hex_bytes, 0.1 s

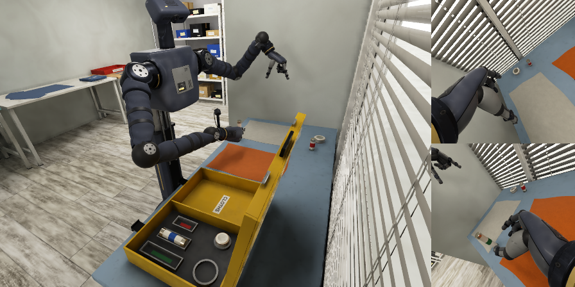R 72 483 1022, 8 34 94, 99 10 -12, 29, tips 15 16 124, 15 77 126, 7 44 74, -10 40 66, -21 39 60. L 328 276 1234, 0 100 0, -84 0 54, 72, tips 15 12 123, 15 -106 124, 6 -44 75, -10 -40 66, -21 -39 60. Base. Camera 622, -3 48 88, 100 7 0

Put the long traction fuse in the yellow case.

8587F18D785A841796B2E80080080080080080080080080080080080080080080080080080080080080040D800800800800800800800800800800800800800800800800800800
